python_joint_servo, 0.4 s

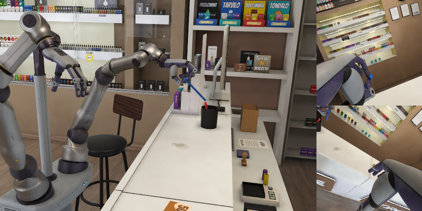R joints -47 -2 60 -43 104 27, 319 -290 273, 0 0 -100, 100 -9 0, 106, tips 16 -12 136, 28 115 137, 6 116 138, -18 116 134. L joints -30 24 60 -43 41 46, 647 128 247, 49 -29 -82, -87 -15 -47, 0, tips 17 -38 113, 24 -60 113, 5 -33 85, -11 -28 76. Camera 940 -1204 516, -30 92 -26, 95 31 2
right.servo_j([-0.824, -0.043, 1.046, -0.751, 1.823, 0.478])
right.gripper.move(0.106)
right.move_thumb(0.016, -0.012, 0.136)
right.move_index(0.028, 0.115, 0.137)
right.move_middle(0.006, 0.116, 0.138)
right.move_ring(-0.018, 0.116, 0.134)
left.servo_j([-0.515, 0.412, 1.047, -0.744, 0.720, 0.803])
left.gripper.move(0.000)
left.move_thumb(0.017, -0.038, 0.113)
left.move_index(0.024, -0.060, 0.113)
left.move_middle(0.005, -0.033, 0.085)
left.move_ring(-0.011, -0.028, 0.076)

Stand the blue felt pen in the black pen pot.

left.servo_j([-0.367, 0.390, 0.972, -0.638, 0.767, 0.876])
left.move_thumb(0.018, -0.039, 0.112)
left.move_index(0.024, -0.058, 0.113)
left.move_middle(0.005, -0.033, 0.086)
